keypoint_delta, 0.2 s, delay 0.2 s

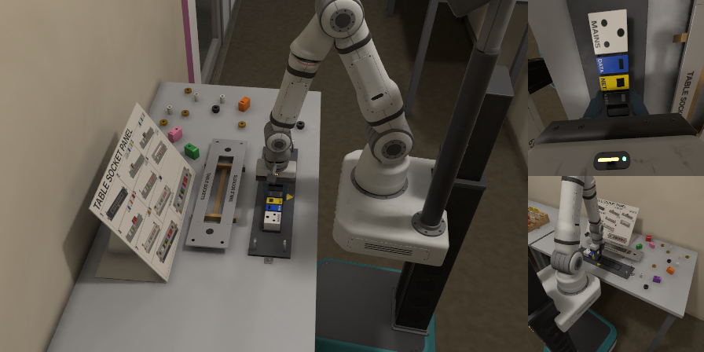R 49 1106 1110, 0 100 0, -100 0 9, 44. Base. Camera 1145, 1 68 73, 100 -1 0

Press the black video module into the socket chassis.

R500500500513500499487500501 B500500500
